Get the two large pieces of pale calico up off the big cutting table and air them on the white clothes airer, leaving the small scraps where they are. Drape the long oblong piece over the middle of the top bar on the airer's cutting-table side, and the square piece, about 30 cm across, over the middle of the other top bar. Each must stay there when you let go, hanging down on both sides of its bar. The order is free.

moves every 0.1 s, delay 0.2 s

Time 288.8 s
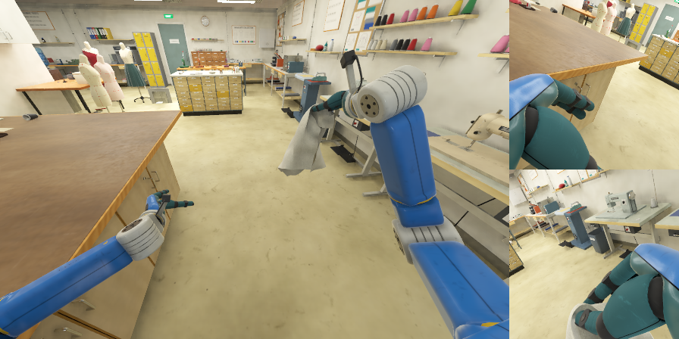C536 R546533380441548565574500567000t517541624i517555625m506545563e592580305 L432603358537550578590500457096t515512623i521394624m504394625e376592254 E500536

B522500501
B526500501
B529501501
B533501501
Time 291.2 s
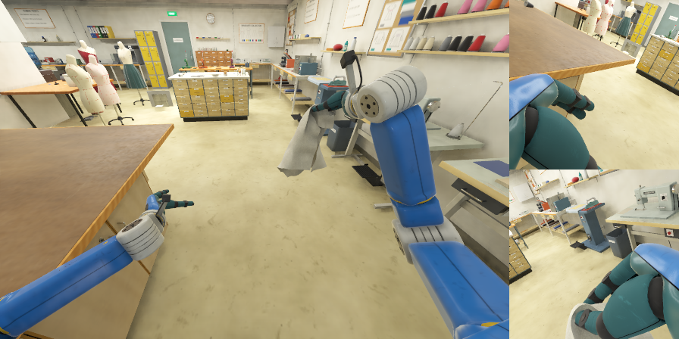C536 R546533380441548565574500567000t517541624i517555625m506545563e592580300 L432604358537550578590500457096t515512623i521394624m504394625e377592249 E500536

B580503503
B580502503
B580502504
B581503504
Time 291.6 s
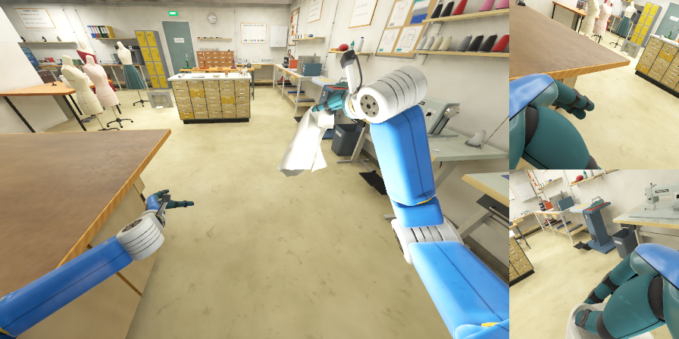C536 R546533380441548565574500567000t517541624i517555625m506545563e592580300 L432604358537550578590500457096t515512623i521394624m504394625e377592249 E500536

B580503503
B581503503
B580502503
B580502503
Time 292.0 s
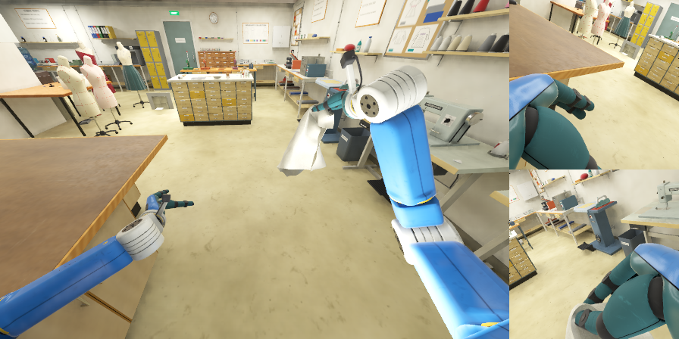C536 R546533380441548565574500567000t517541624i517555625m506545563e592580300 L432604358537550578590500457096t515512623i521394624m504394625e377592249 E500536

B579502503
B577503503
B576503503
B574503503
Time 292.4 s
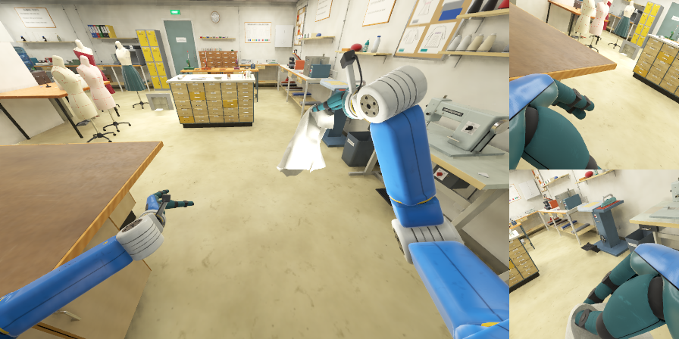C536 R546533380441548565574500567000t517541624i517555625m506545563e592580300 L432604358537550578590500457096t515512623i521394624m504394625e377592249 E500536

B573502503
B572502503
B569502503
B567502503
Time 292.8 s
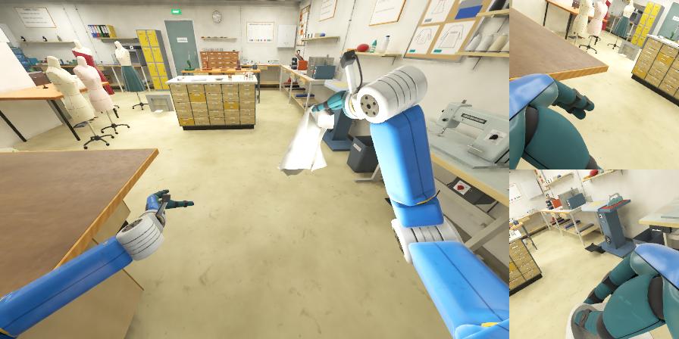C536 R546533380441548565574500567000t517541624i517555625m506545563e592580301 L432604358537550578590500457096t515512623i521394624m504394625e377592250 E500536

B566502503
B564502503
B560502502
B558502502
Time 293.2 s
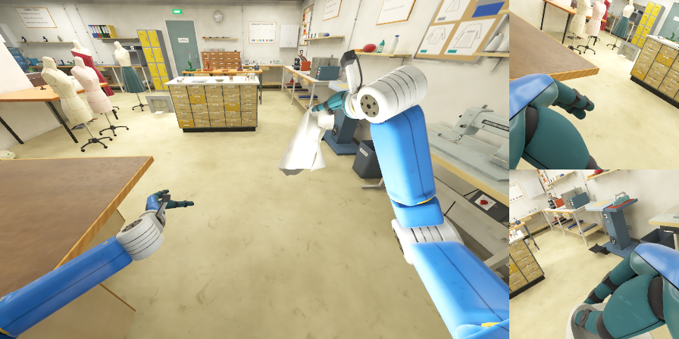C536 R546533380441548565574500567000t517541624i517555625m506545563e592580301 L432604358537550578590500457096t515512623i521394624m504394625e377592250 E500536

B556502502
B553502502
B549502502
B546501502
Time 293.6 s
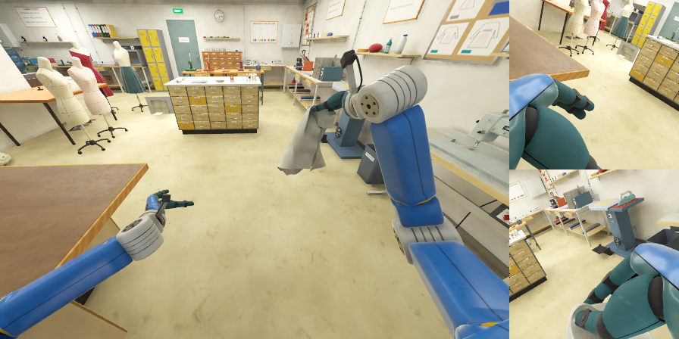C536 R546533380441548565574500567000t517541624i517555625m506545563e592580302 L432604358537550578590500457096t515512623i521394624m504394625e377592250 E500536

B543501502
B540501502
B537501502
B532501501
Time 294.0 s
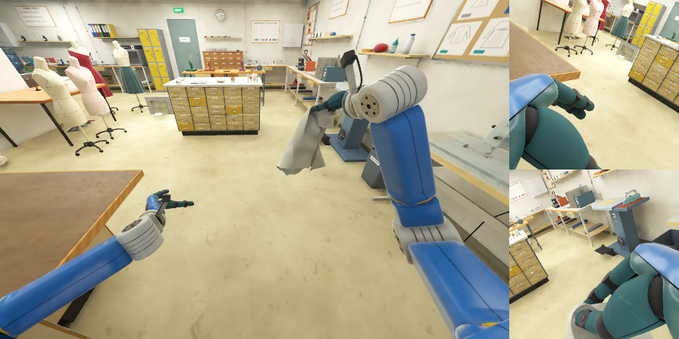C536 R546533380441548565574500567000t517541624i517555625m506545563e592580302 L432604358537550578590500457096t515512623i521394624m504394625e377592251 E500536

B529501501
B526501501
B522501501
B518501501
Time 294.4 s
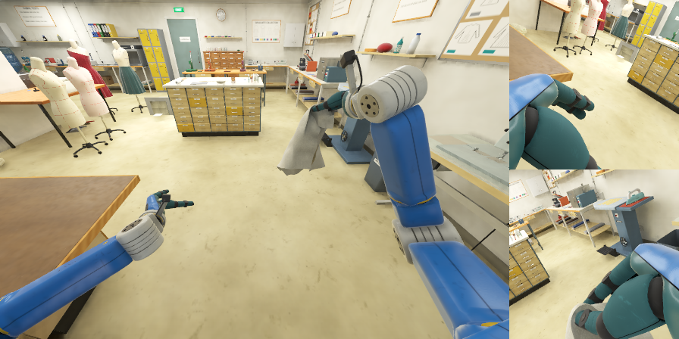C536 R546533380441548565574500567000t517541624i517555625m506545563e592580303 L432604358537550578590500457096t515512623i521394624m504394625e377592252 E500536

B514500501
B511500500
B507500500
hold
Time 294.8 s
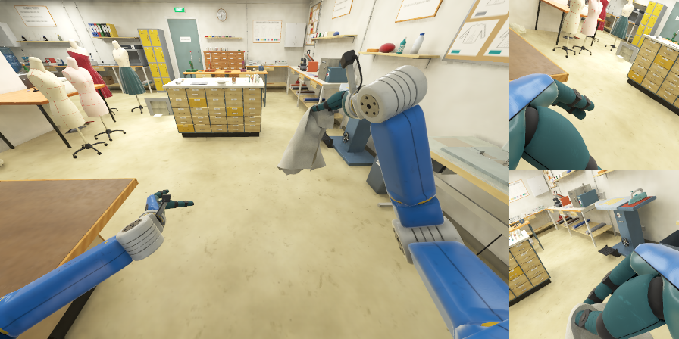C536 R546533380441548565574500567000t517541624i517555625m506545563e592580304 L432604358537550578590500457096t515512623i521394624m504394625e377592252 E500536

hold
hold
hold
hold
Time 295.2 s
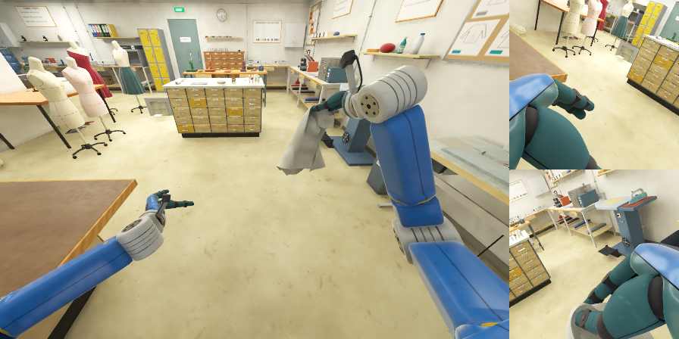C536 R546533380441548565574500567000t517541624i517555625m506545563e592580304 L432604358537550578590500457096t515512623i521394624m504394625e376592253 E500536

hold
hold
hold
hold
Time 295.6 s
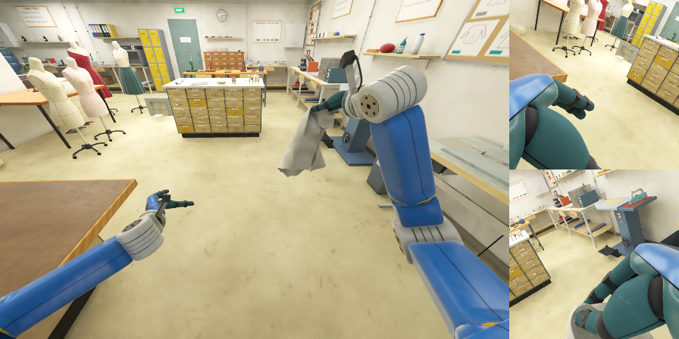C536 R546533380441548565574500567000t517541624i517555625m506545563e592580304 L432604358537550578590500457096t515512623i521394624m504394625e377592253 E500536

hold
hold
hold
hold
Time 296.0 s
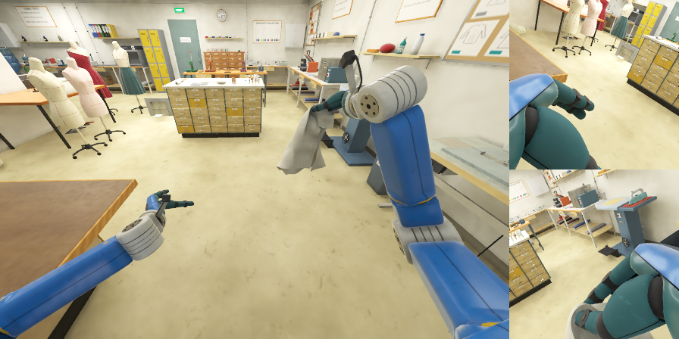C536 R546533380441548565574500567000t517541624i517555625m506545563e592580305 L432604358537550578590500457096t515512623i521394624m504394625e377592253 E500536

hold
hold
hold
B501500500
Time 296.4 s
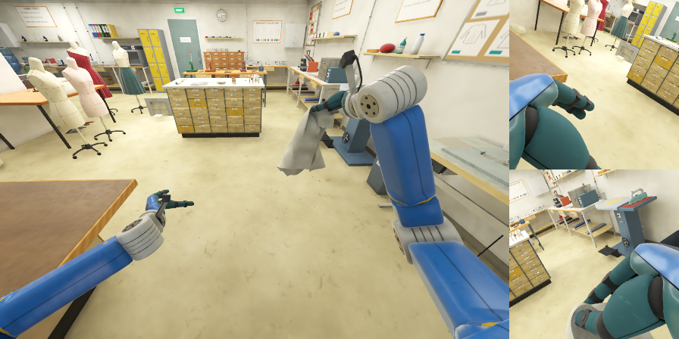C536 R546533380441548565574500567000t517541624i517555625m506545563e592580305 L432604358537550578590500457096t515512623i521394624m504394625e377592253 E500536

B505500501
B511499503
B517499505
B522498506
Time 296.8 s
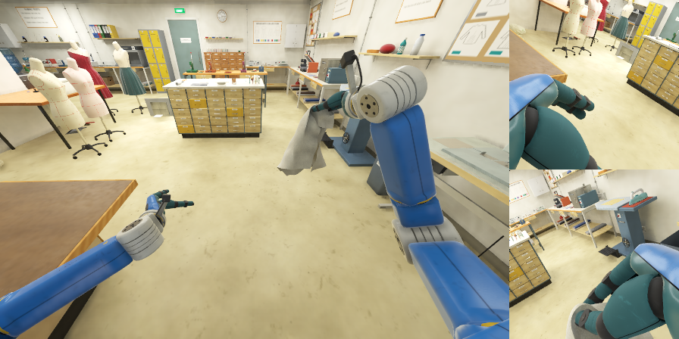C536 R546533380441548565574500567000t517541624i517555625m506545563e592580305 L432603358537550578590500457096t515512623i521394624m504394625e377592254 E500536

B528498507
B534498509
B540498510
B545497512
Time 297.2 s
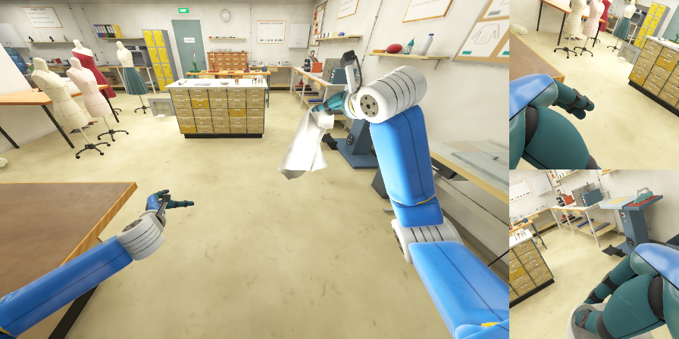C536 R546533380441548565574500567000t517541624i517555625m506545563e592580303 L432604358537550578590500457096t515512623i521394624m504394625e377592252 E500536

B550497513
B555497514
B559496515
B563496516
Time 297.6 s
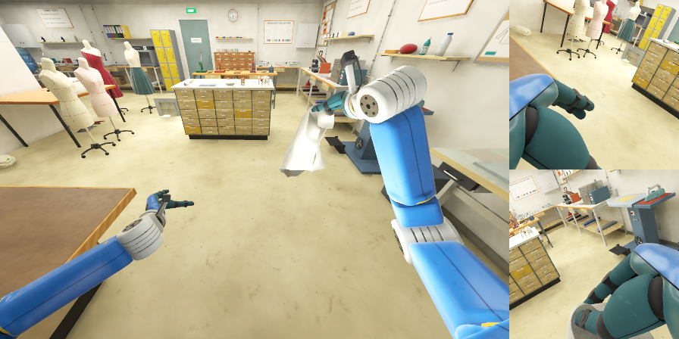C536 R546533380441548565574500567000t517541624i517555625m506545563e592580302 L432604358537550578590500457096t515512623i521394624m504394625e377592252 E500536

B566496517
B569496518
B572496519
B574496520
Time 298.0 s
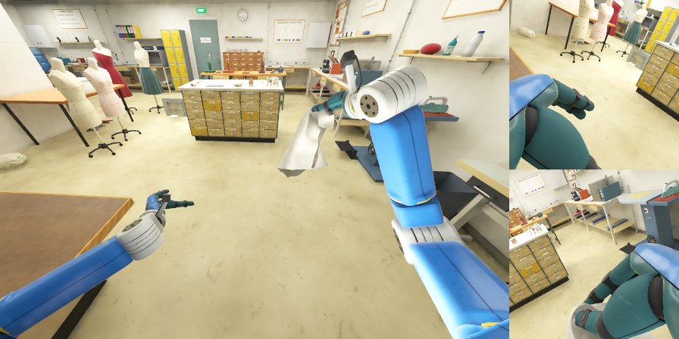C536 R546533380441548565574500567000t517541624i517555625m506545563e592580301 L432604358537550578590500457096t515512623i521394624m504394625e376592251 E500536

B575496520
B577496520
B578496520
B577496520
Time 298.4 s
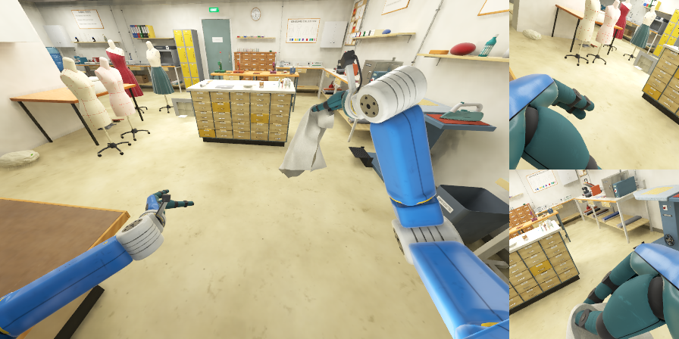C536 R546533380441548565574500567000t517541624i517555625m506545563e592580300 L432604358537550578590500457096t515512623i521394624m504394625e376592250 E500536

B577496520
B578496520
B575496520
B574496520
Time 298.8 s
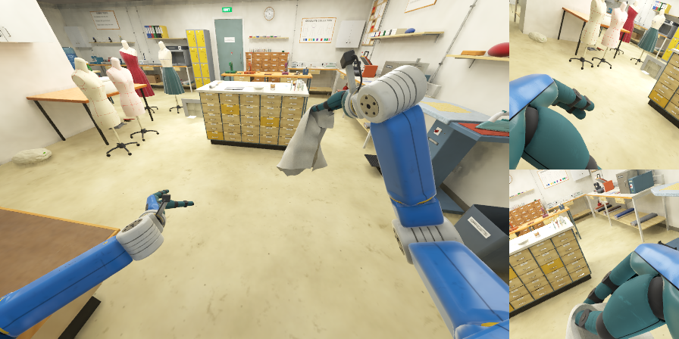C536 R546533380441548565574500567000t517541624i517555625m506545563e592580300 L432604358537550578590500457096t515512623i521394624m504394625e376592250 E500536

B572496519
B570496518
B566496517
B562496516
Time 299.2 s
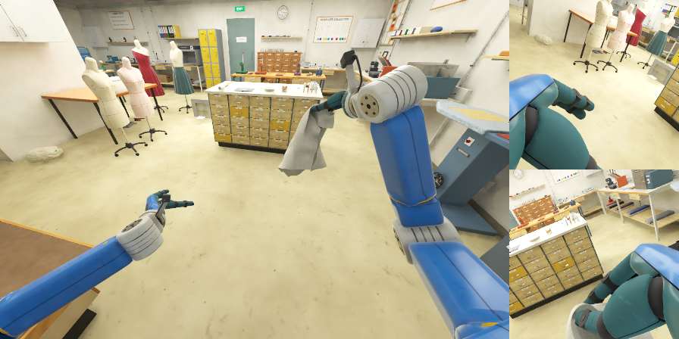C536 R546533380441548565574500567000t517541624i517555625m506545563e592580300 L432604358537550578590500457096t515512623i521394624m504394625e376592250 E500536

B558496515
B555497514
B550497513
B545497512
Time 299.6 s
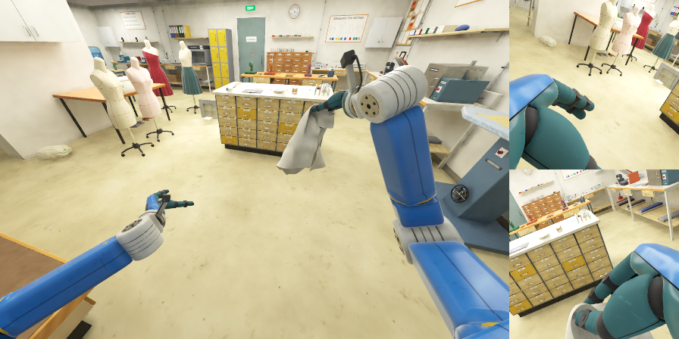C536 R546533380441548565574500567000t517541624i517555625m506545563e592580301 L432604358537550578590500457096t515512623i521394624m504394625e376592251 E500536

B540497511
B534498509
B529498507
B523499506
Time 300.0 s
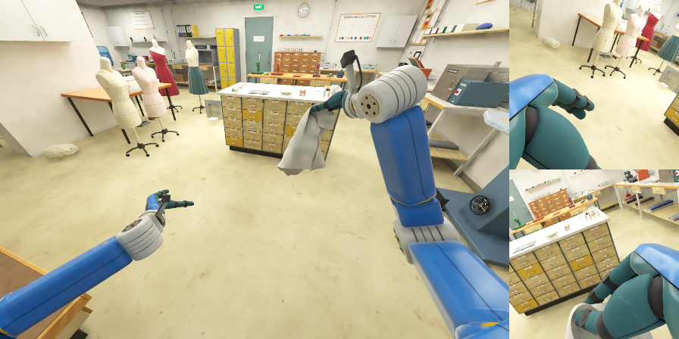C536 R546533380441548565574500567000t517541624i517555625m506545563e592580302 L432604358537550578590500457096t515512623i521394624m504394625e376592251 E500536

B517499505
B511499503
hold
B503500501
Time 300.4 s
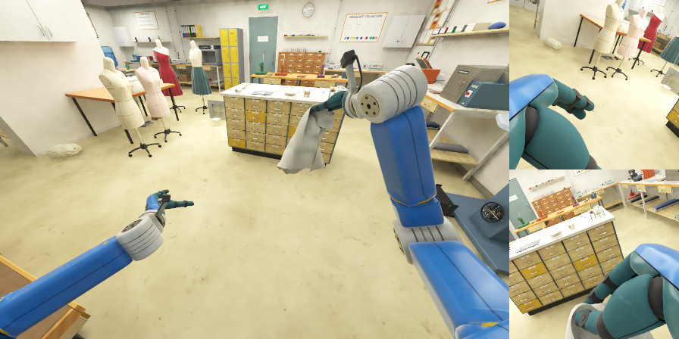C536 R546533380441548565574500567000t517541624i517555625m506545563e592580303 L432604357537550578590500457096t515512623i521394624m504394625e376592252 E500536

B506500503
B511499506
B515499509
B520499512
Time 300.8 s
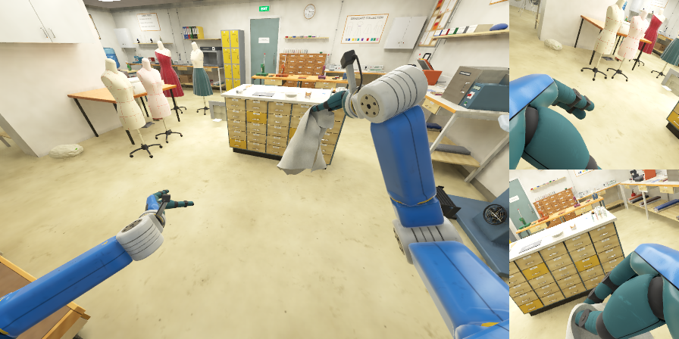C536 R546532380441548565574500567000t517541624i517555625m506545563e592580305 L432603358537550578590500457096t515512623i521394624m504394625e376592254 E500536

B525499515
B530498518
B534497520
B539497522
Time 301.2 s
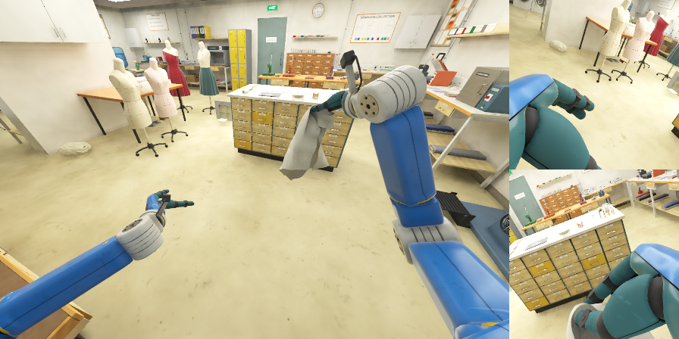C536 R546533380441548565574500567000t517541624i517555625m506545563e592580303 L432604358537550578590500457096t515512623i521394624m504394625e377592253 E500536

B543498525
B547498527
B550497529
B555497532
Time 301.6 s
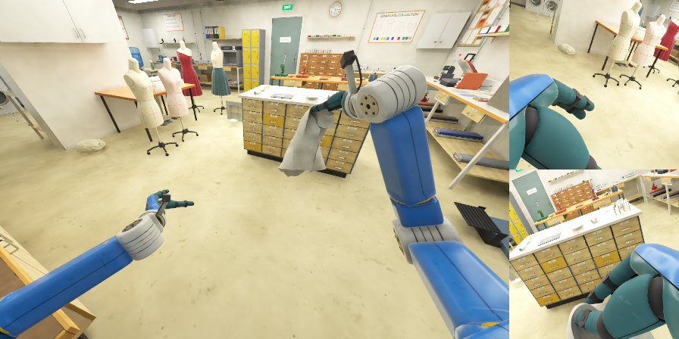C536 R546533380441548565574500567000t517541624i517555625m506545563e592580302 L431604358537550578590500457096t515512623i521394624m504394625e376592252 E500536

B559497534
B562497536
B564497537
B567497539
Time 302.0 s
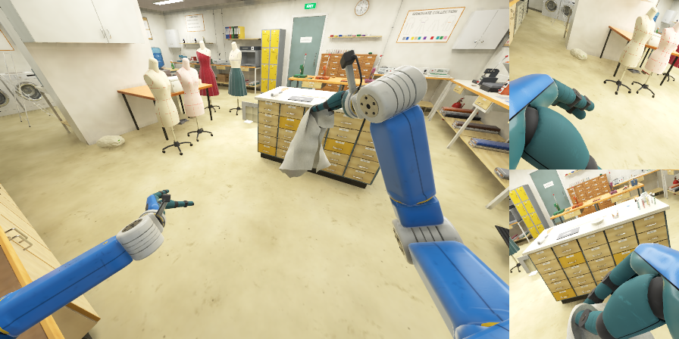C536 R546533380441548565574500567000t517541624i517555625m506545563e593580301 L432604358537550578590500457096t515512623i521394624m504394625e376592252 E500536

B569497540
B571497541
B574497543
B576497544
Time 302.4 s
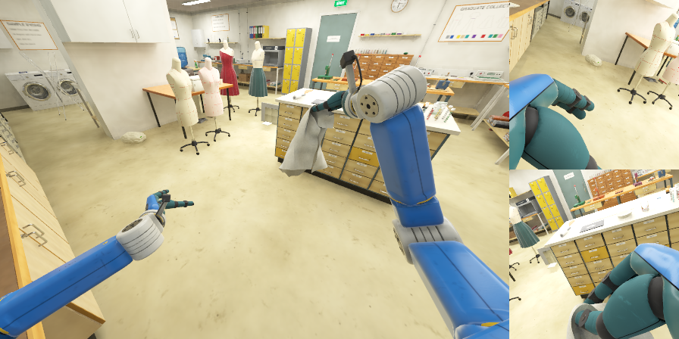C536 R546533380441548565574500567000t517541624i517555625m506545563e593580300 L431604358537550578590500457096t515512623i521394624m504394625e376592252 E500536

B576497544
B577497545
B579497546
B579497546
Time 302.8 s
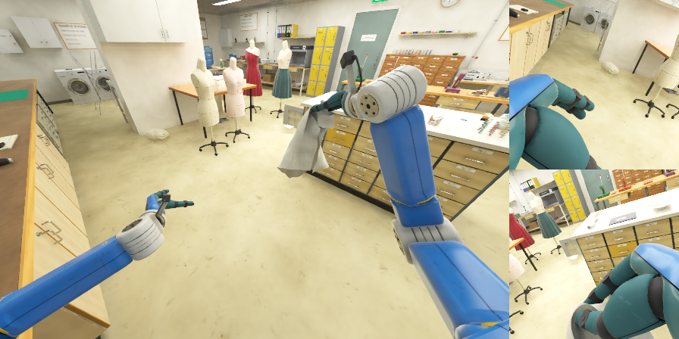C536 R546533380441548565574501567000t517541624i517555625m506545563e592580299 L431604358537550578590500457096t515512623i521394624m504394625e376592251 E500536

B579497546
B579497546
B579497546
B578497545
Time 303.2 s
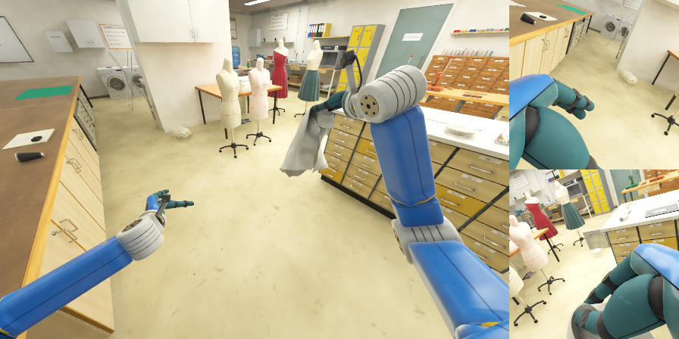C536 R546533380441548565574500567000t517541624i517555625m506545563e593580299 L431604358537550578590500457096t515512623i521394624m504394625e376592251 E500536

B577497544
B576497544
B574497543
B572497542
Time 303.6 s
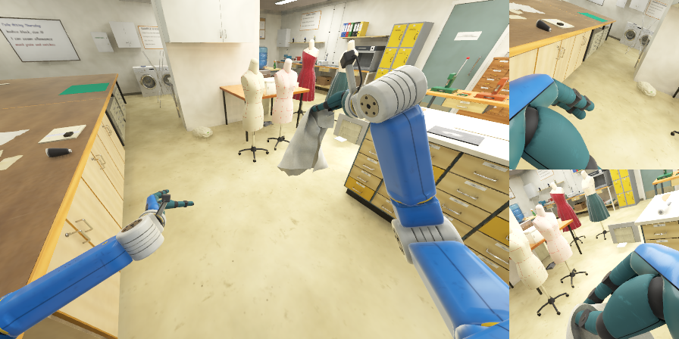C536 R546533380441548565574500567000t517541624i517555625m506545563e593580299 L431604358537550578590500457096t515512623i521394624m504394625e376592251 E500536

B570497541
B568497540
B565497537
B562498536
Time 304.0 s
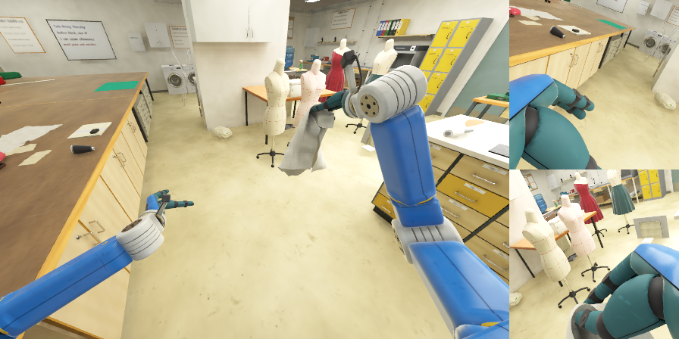C536 R546533380441548565574500567000t517541624i517555625m506545563e592580300 L431604358537550578590500457096t515512623i521394624m504394625e376592251 E500536

B558498534
B556497533
B552497530
B548497528
